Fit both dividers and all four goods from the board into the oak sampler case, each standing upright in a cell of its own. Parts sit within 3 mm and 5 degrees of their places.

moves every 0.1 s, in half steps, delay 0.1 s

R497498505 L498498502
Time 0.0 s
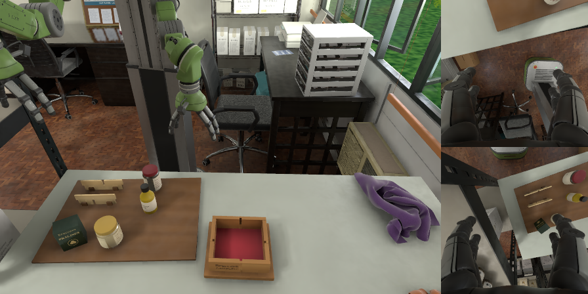C538 R376586394500600500596500473126t518426647i518574647m482574647r482426647e365551466 L475632436500600500404500527126t518574647i518426647m482426647r482574647e452575510

hold
Re500496498 Le501518496
Le501528496
Re500498498 Le501528496
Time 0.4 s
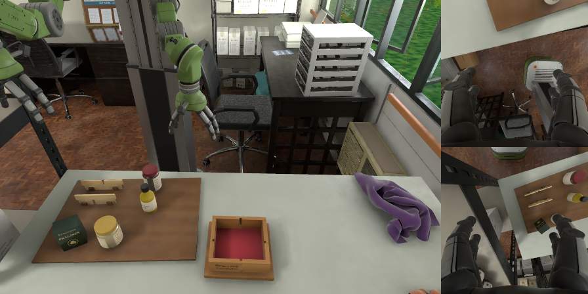C538 R375586394500600500596500473126t518426647i518574647m482574647r482426647e365551466 L475632436500600500404500527126t518574647i518426647m482426647r482574647e452578510

R499498506
hold
hold
hold
B501502506
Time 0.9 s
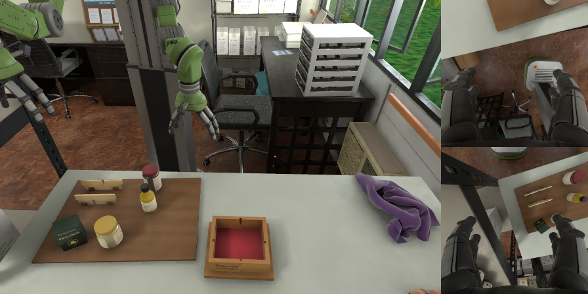C538 R376586394500600500596500473126t518426647i518574647m482574647r482426647e365551466 L475632436500600500404500527126t518574647i518426647m482426647r482574647e452580509

B503507521
B506513539
B508518553
B509520560
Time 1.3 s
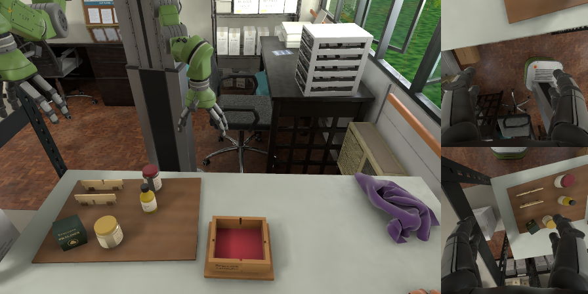C538 R393586389501600500598499483126t518426647i518574647m482574647r482426647e378551459 L489631441500600500402500517126t518574647i518426647m482426647r482574647e460580510

B509520558
B507516547
B504509528
hold
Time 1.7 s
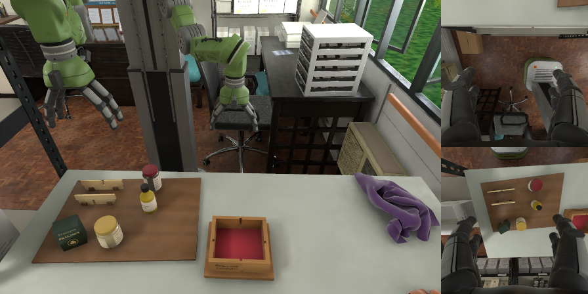C538 R425587383499600500600501496126t518426647i518574647m482574647r482426647e396551451 L512633448499600500400499504126t518574647i518426647m482426647r482574647e470580514

hold
hold
hold
hold
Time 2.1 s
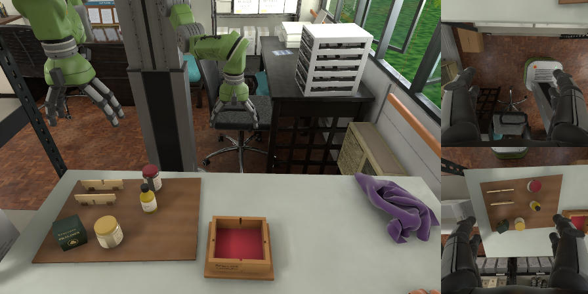C538 R421586384500600500600500496126t518426647i518574647m482574647r482426647e396551451 L508631448500600500400500504126t518574647i518426647m482426647r482574647e470580514

hold
hold
hold
hold
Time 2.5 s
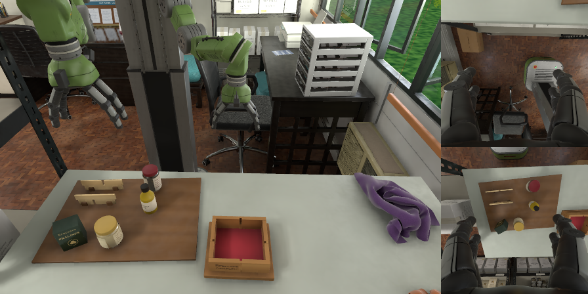C538 R423587383500600500600500496126t518426647i518574647m482574647r482426647e396551451 L510632448500600500400500504126t518574647i518426647m482426647r482574647e470580514

hold
R488516511500514500500t500502500i500498500m500498500r500502500
R487536515500528500500t500508500i500492500m500492500r500508500
R483548518500536500500t500512500i500488500m500488500r500512500
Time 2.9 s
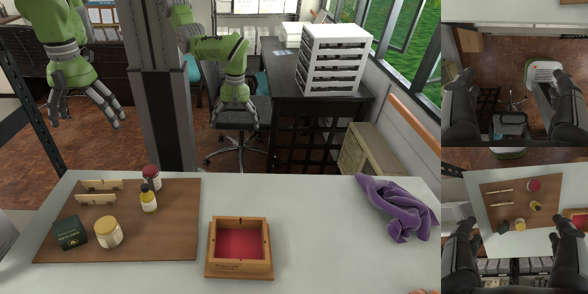C538 R421590385500600500599500486126t518429647i518571647m482571647r482429647e395554452 L509632448500600500400500504126t518574647i518426647m482426647r482574647e470580514

R483546516500538500500t500511500i500489500m500489500r500511500
R481550516500538500500t500508500i500489500m500489500r500511500
R479548517500538500500t500506500i500489500m500489500r500511500
R477548519500538500500t500505500i500489500m500489500r500511500
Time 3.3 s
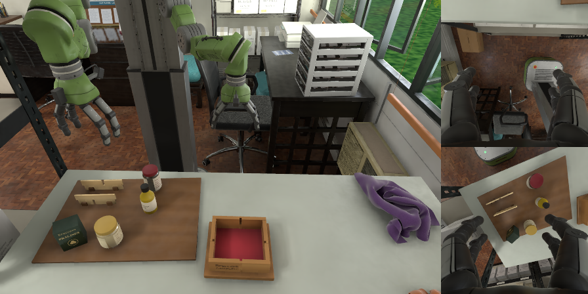C538 R417602388500600500590500457096t518442647i518555647m482555647r482445647e392563456 L510632448500600500400500504126t518574647i518426647m482426647r482574647e470580514

R479548519500538500500t500505500i500489500m500489500r500511500
R479550517500538500500t500507500i500489500m500489500r500511500
R480548514498538500500t500508500i500489500m500489500r500511500
R481548516498538500500t500509500i500489500m500489500r500511500
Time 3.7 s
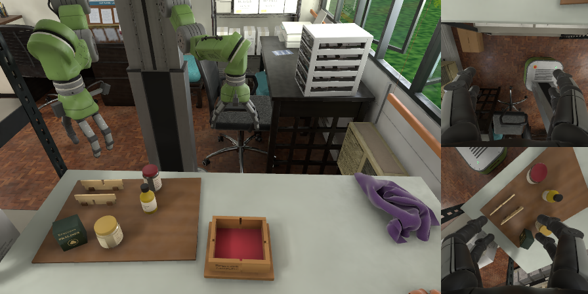C538 R414611390500600500577501436078t518449647i518543647m482543647r482457647e390571460 L510632448500600500400500504126t518574647i518426647m482426647r482574647e470580514

R481548516500538500500t500509500i500488500m500488500r500512500
R481550516500538498500t500509500i500488500m500488500r500512500
R481550516500538498500t500508500i500488500m500488500r500512500
R479548517500538500500t500510500i500487500m500487500r500513500
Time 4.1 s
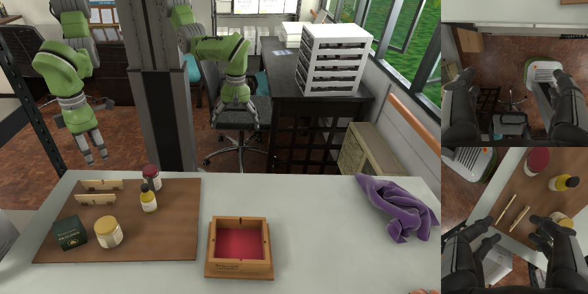C538 R410623394500600500553500415051t518461647i518528647m482528647r482472647e387577465 L510632448500600500400500504126t518574647i518426647m482426647r482574647e470580514

R479548517500538500500t500512500i500494500m500494500r500506500
R481548516498538500500t500512500i500494500m500494500r500506500
R481550516498538500500t500513499
R481550516500538500500t500504499i500491498m500491498r500509498
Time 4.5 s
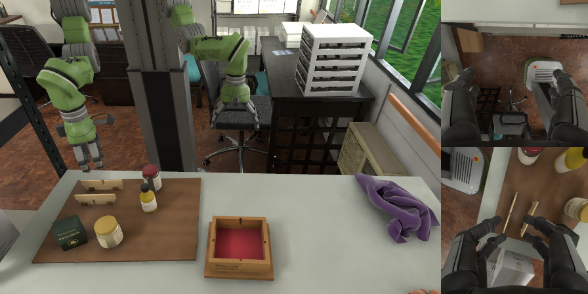C538 R406634396500600500528500404029t518476647i518521647m482521647r482479647e384582469 L510632448500600500400500504126t518574647i518426647m482426647r482574647e470580514

R481548516500538500500t500511496i500481493m500481493r500519493
R480546514500536500500t500503500i500500499m500500499r500500499
R482542514500532500500t500506499i500495498m500495498r500505498
R489524508498520498500t500498502i500510503m500510503r500490503
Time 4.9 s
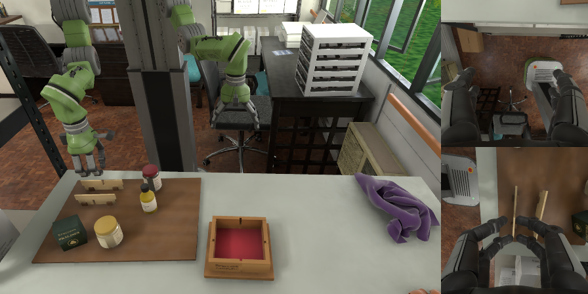C538 R403643399500600501504501400015t518482645i518513644m482513644r482487644e382586472 L510632448500600500400500504126t518574647i518426647m482426647r482574647e470580514

R495508505
hold
R498498502500500500500i500503501m500503501r500497501
hold
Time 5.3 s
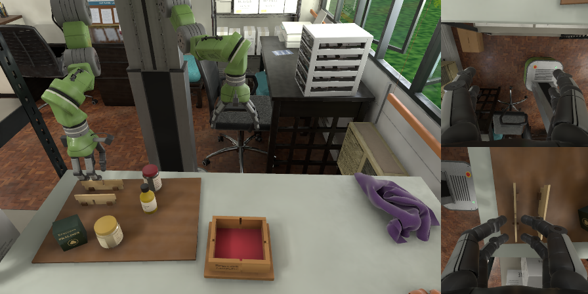C538 R403644399500600500502500400024t518480647i518520646m482520646r482480646e381587473 L510632448500600500400500504126t518574647i518426647m482426647r482574647e470580514

R500502502t500503500i500498500m500498500r500502500
R502516502t500505500i500496500m500496500r500504500
R506534499
R504544499t500503499i500495499m500495499r500505499
R500542500t500501500i500499500m500499500r500501500
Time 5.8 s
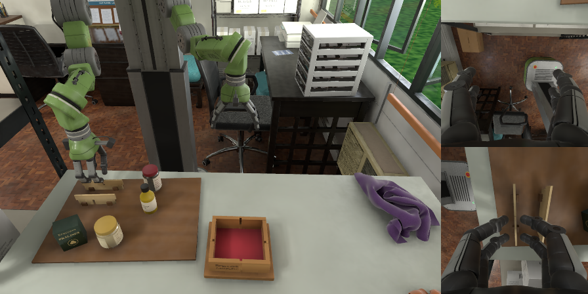C538 R404650398500600501502501400015t518485646i518516646m482516646r482484646e382586473 L510632448500600500400500504126t518574647i518426647m482426647r482574647e470580514

R498524502t500504499i500496499m500496499r500504499
R498508502t500508497i500490496m500490496r500510496
Rt500501500i500499500m500499500r500501500
Rt500500501i500501501m500501501r500499501
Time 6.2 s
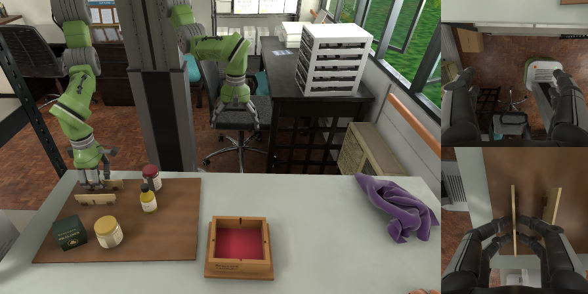C538 R404653398500600500502500400004t518490645i518510644m482510644r482490644e382586473 L510632448500600500400500504126t518574647i518426647m482426647r482574647e470580514

Rt500500502i500501503m500505503r500495503
Rt500503501
Rt500504501i500497501m500502501r500498501
Rt500505500i500495500
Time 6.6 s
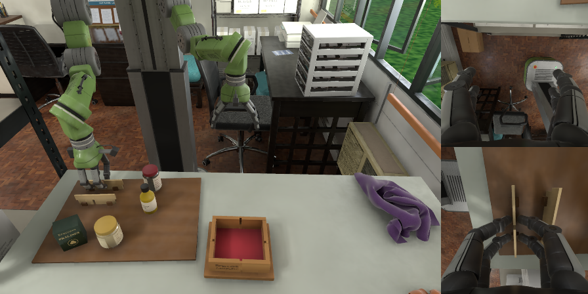C538 R404653398500600500502500400005t518490646i518511647m482514647r482486647e382586473 L510632448500600500400500504126t518574647i518426647m482426647r482574647e470580514

Rt500505500i500494500
Rt500502499i500497499m500498499r500502499
Rt500506496i500490495m500490496r500510496
Rt500511494i500483491m500483493r500517493
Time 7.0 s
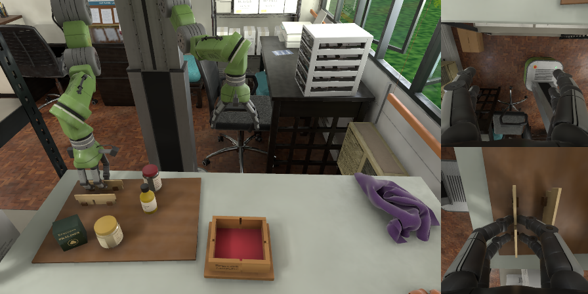C538 R404653398500600500502500400001t518493647i518510648m482514646r482486646e382586473 L510632448500600500400500504126t518574647i518426647m482426647r482574647e470580514

Rt500514493i500480489m500481492r500519492
Rm500486494r500513494
hold
hold
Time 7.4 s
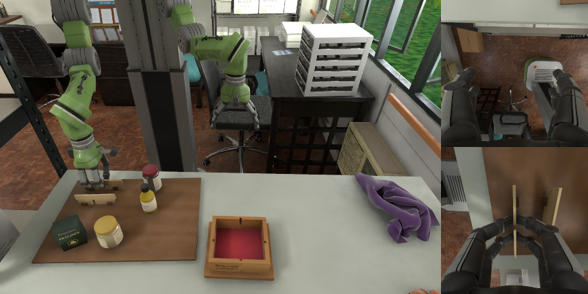C538 R404653398500600500502500400000t518493646i518508646m482508644r482493644e382586473 L510632448500600500400500504126t518574647i518426647m482426647r482574647e470580514

hold
hold
R499496504
hold
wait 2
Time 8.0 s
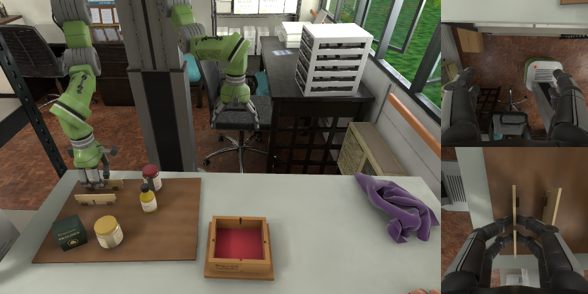C538 R404653399500600500502500400000t518493646i518508646m482508644r482493644e382586473 L510632448500600500400500504126t518574647i518426647m482426647r482574647e470580514

R496478503
R496454503
R498430500500502500500
R497416496500506502500
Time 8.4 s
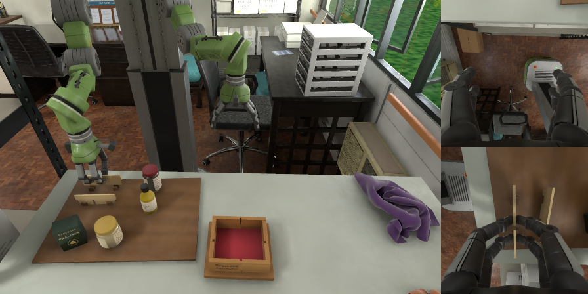C538 R404645399500600500502500400000t518493646i518508646m482508645r482493644e382586473 L510632448500600500400500504126t518574647i518426647m482426647r482574647e470580514

R494408493500506502500
R492410489502506500500
R494428489502506500500
R494450493
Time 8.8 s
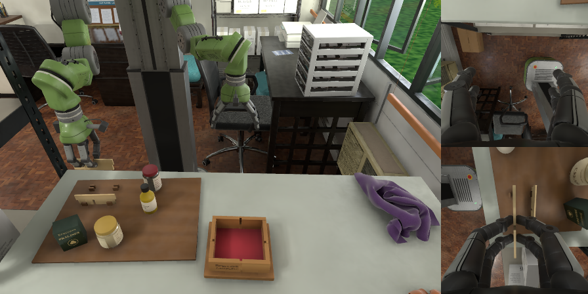C538 R403627396500600500497500400000t518494646i518508646m482508645r482493644e382583469 L510632448500600500400500504126t518574647i518426647m482426647r482574647e470580514

R498474498
hold
hold
hold
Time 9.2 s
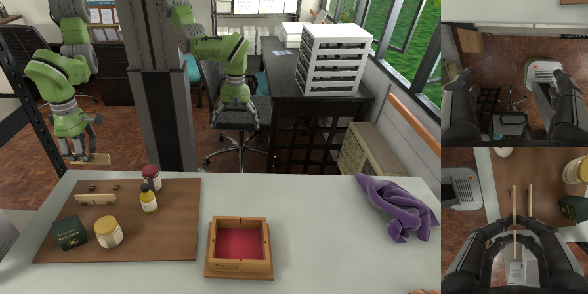C538 R403625396500600500497500400000t518494646i518508646m482508644r482493644e383582468 L510632448500600500400500504126t518574647i518426647m482426647r482574647e470580514

B501502500
B503507500
R498498502 B506514500
B510522500
B513529500
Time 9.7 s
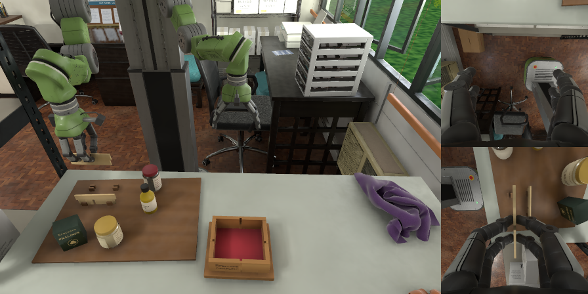C538 R405625395500600500497500400000t518494646i518508646m482508644r482493644e388582465 L512631447500600500400500504126t518574647i518426647m482426647r482574647e475580511

B516536500
B519543500
B521548500
B523552500
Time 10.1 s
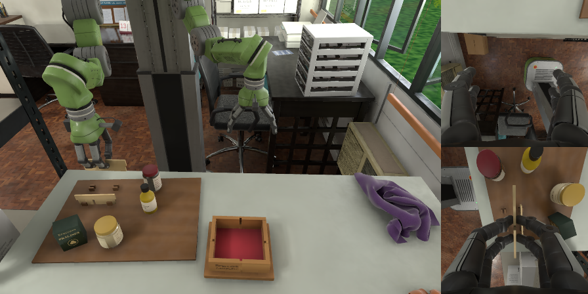C538 R421625387500600500497500400000t518494646i518508646m482508645r482493644e405582457 L529632438500600500400500504126t518574647i518426647m482426647r482574647e492580503

B525556500
B527560500
B527562500
B528564500
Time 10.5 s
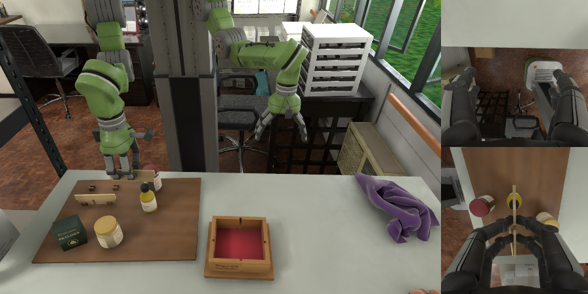C538 R445625375500600500497500400000t518494646i518508646m482508645r482493644e429582445 L552632427500600500400500504126t518574647i518426647m482426647r482574647e516580491

B528563500
B528562500
B527561500
B526559500
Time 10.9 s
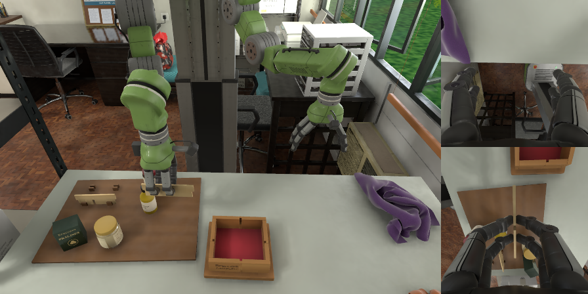C538 R471625362499600500497500400000t518494646i518508646m482508644r482493644e454582433 L579632414500600500400500504126t518574647i518426647m482426647r482574647e542580478

B524555500
B523551500
Ri500482491m500486493r500513494 B520546500
B518540500
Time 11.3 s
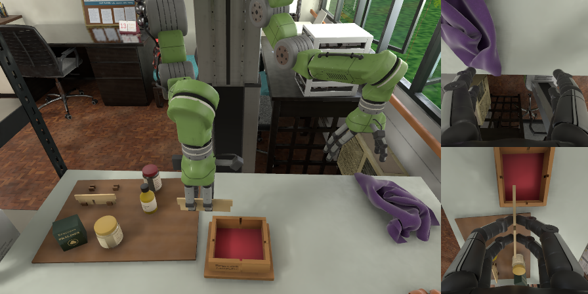C538 R496625350499600500497500400000t518494646i518508646m482508644r482493644e475582422 L603632402500600500400500504126t518574647i518426647m482426647r482574647e563580468

B515533500
B512526500
B508519500
B505511500
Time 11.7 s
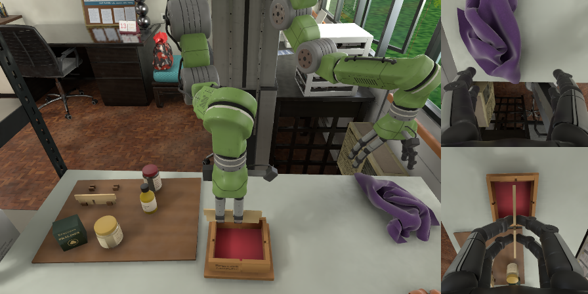C538 R507625344499600500497500400000t518494646i518508646m482508644r482493644e487582417 L614632396500600500400500504126t518574647i518426647m482426647r482574647e574580463

hold
hold
hold
hold
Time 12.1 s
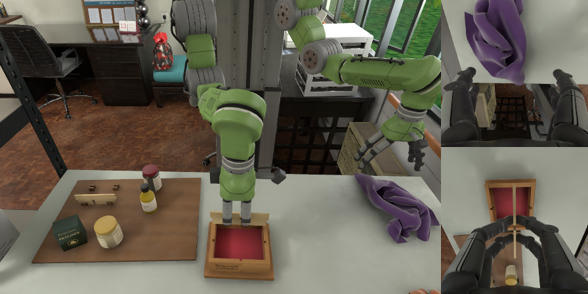C538 R507625344500600500497500400000t518494646i518508646m482508644r482493644e488582416 L615632396500600500400500504126t518574647i518426647m482426647r482574647e575580462

hold
hold
hold
hold
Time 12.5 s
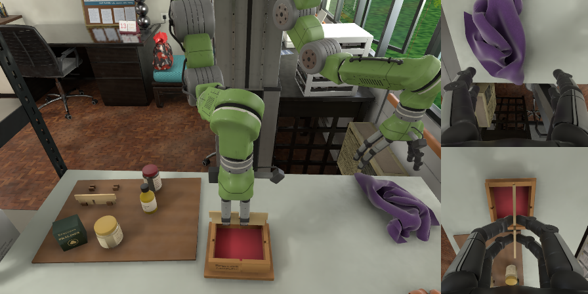C538 R508625344499600500497500400000t518494646i518508646m482508644r482493644e488582416 L615632396500600500400500504126t518574647i518426647m482426647r482574647e575580462

hold
R497516505
R499536504
R498548502
